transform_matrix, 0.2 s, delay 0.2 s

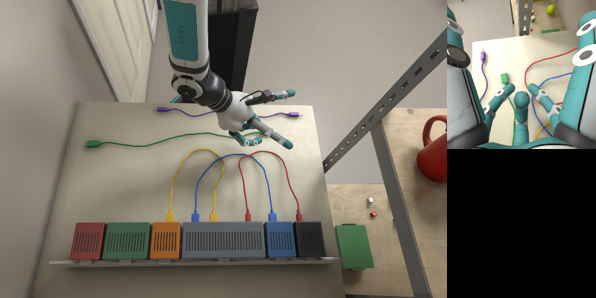R 431 28 91, 23 66 -72, 37 -74 -56, 95, tips 0 -125 123, 112 -36 129, 12 17 147, 13 -17 93, -20 -7 147. Base. Camera 768 -174 756, -41 13 -90, 19 98 6
matrix: 0.900 0.370 0.229 0.431 0.138 -0.742 0.657 0.028 0.413 -0.560 -0.719 0.091; gripper: 0.095; thumb: 0.000 -0.125 0.123; index: 0.112 -0.036 0.129; middle: 0.012 0.017 0.147; ring: 0.013 -0.017 0.093; little: -0.020 -0.007 0.147
base: 0.000 0.000 0.000

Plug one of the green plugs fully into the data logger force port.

matrix: 0.836 0.547 0.048 0.400 0.365 -0.619 0.695 0.030 0.409 -0.564 -0.717 0.072; thumb: 0.000 -0.124 0.122; middle: 0.013 0.016 0.147; little: -0.019 -0.007 0.147
